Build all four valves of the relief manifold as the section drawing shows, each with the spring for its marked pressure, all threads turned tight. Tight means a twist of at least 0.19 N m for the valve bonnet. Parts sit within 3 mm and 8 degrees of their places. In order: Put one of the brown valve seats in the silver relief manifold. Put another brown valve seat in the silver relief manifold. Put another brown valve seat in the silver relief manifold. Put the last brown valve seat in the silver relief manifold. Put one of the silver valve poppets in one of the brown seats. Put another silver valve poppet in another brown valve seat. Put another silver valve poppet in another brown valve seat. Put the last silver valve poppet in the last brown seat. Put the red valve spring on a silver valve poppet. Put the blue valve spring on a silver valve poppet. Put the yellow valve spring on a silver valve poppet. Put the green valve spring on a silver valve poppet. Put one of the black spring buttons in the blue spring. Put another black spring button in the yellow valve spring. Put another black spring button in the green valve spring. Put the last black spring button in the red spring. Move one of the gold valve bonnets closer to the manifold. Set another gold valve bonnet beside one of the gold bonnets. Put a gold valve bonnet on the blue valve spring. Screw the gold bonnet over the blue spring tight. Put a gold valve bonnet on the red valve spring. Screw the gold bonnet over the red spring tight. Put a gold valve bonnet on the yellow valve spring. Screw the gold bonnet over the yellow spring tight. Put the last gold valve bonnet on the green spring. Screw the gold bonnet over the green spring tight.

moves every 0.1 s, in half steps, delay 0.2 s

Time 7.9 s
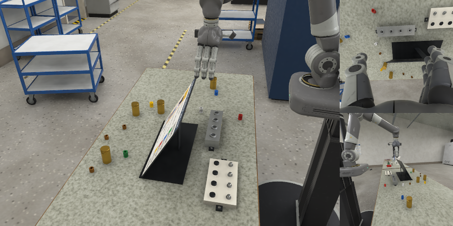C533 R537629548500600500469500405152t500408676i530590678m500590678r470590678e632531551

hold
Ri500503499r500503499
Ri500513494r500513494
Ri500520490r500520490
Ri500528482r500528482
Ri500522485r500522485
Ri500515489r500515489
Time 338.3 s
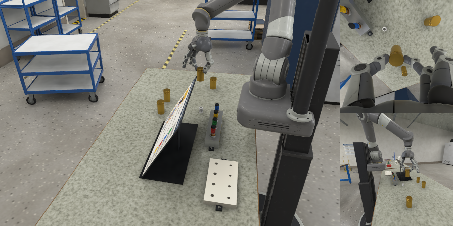C533 R536660613500600500430500572034t500470676i530595676m500527678r470601674e615544578

R503496495 B456498558
B452497562
B452497564
R500498500 B456498558
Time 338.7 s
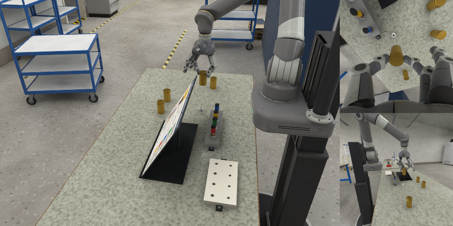C533 R539660598500600500421500562034t500470676i530595676m500527678r470601674e622543575

B464498547
B475499534
B487499516
R498500503
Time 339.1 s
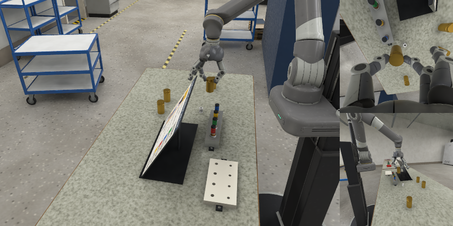C533 R546660579500600500412500547034t500470676i530595676m500527678r470601674e631543571

hold
hold
hold
hold
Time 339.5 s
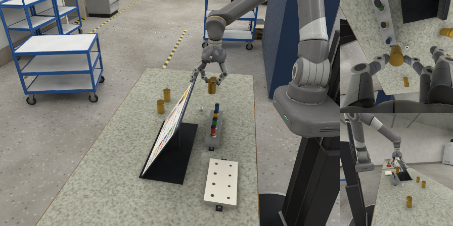C533 R547660577500600500410500544034t500470676i530595676m500527678r470601674e633544571

hold
R511502493500494500500
R521504484500486500500
R528510480500476500500
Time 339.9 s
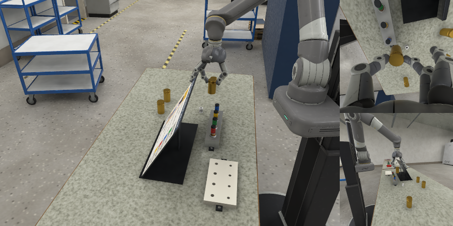C533 R547660577500600500410500544034t500470676i530595676m500527678r470601674e633544571

R529516478500470500500
R521518484500474500500
R512516491500482500500
R505512496
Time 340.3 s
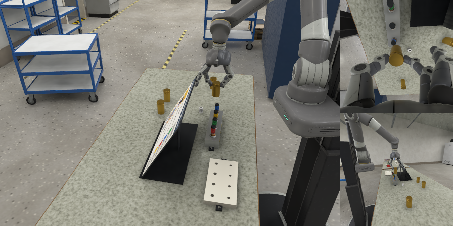C533 R552663573500600500404500528034t500470676i530595676m500527678r470601674e637543570

R503508499498498499500
hold
hold
hold
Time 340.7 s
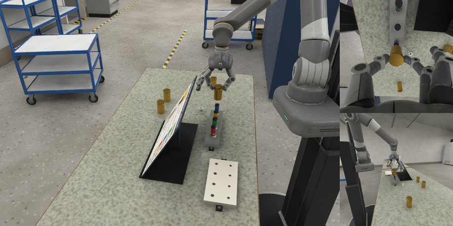C533 R554666572500600500402500520034t500470676i530595676m500527678r470601674e637544572

R499504495
R499512490
R497518489
R497520489
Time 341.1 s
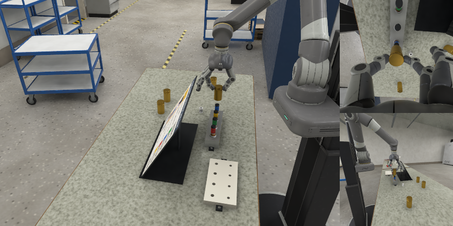C533 R554667571500600500402500520034t500470676i530595676m500527678r470601674e637544572

R500516493e493508512
R501512498
R500514500
R500520500
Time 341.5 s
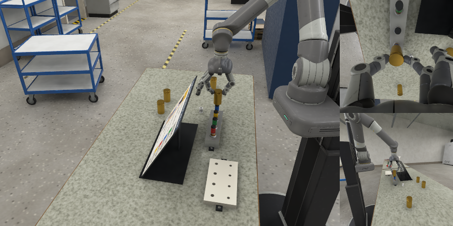C533 R554671569501600500402501520034t500470676i530595676m500527678r470601674e634546574

R500526500
R500530500
R500530500
R500528500
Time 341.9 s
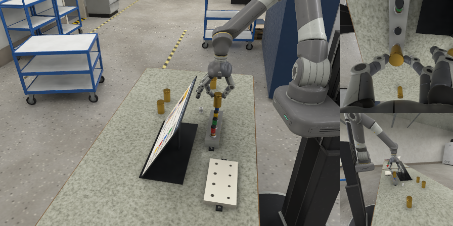C533 R554676569500600500402501520034t500470676i530595676m500527678r470601674e632547577

R500522500
R501518498
R500512500
R500506500
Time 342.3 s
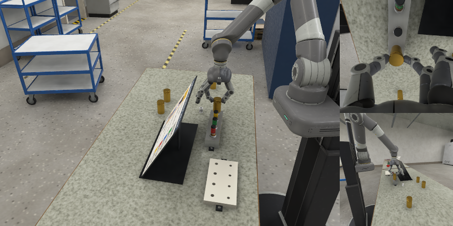C533 R554683569501600499402501520034t500470676i530595676m500527678r470601674e628550580

R500502500502500501500
R501502498
hold
hold
